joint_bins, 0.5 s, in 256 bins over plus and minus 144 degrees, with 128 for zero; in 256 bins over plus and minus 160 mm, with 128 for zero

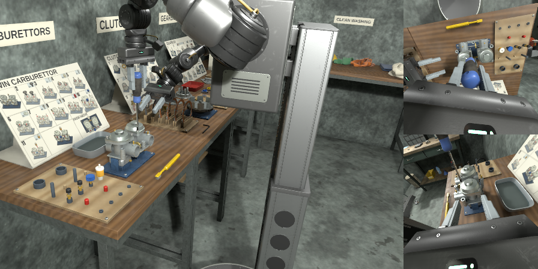R joints 62 59 -98 120 -12 8 -126, 417 -129 1008, 13 90 -42, 99 -15 0, 48. L joints 122 -2 -113 113 -56 23 -6, 402 6 1133, -4 2 -100, 50 87 0, 33. Torso joints 852. Base. Camera -19 987 1428, 18 -90 -40, -97 -23 6

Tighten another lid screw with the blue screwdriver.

128 128 128 128 128 128 128 110 132 126 124 129 133 127 74 0 128 128 128 128
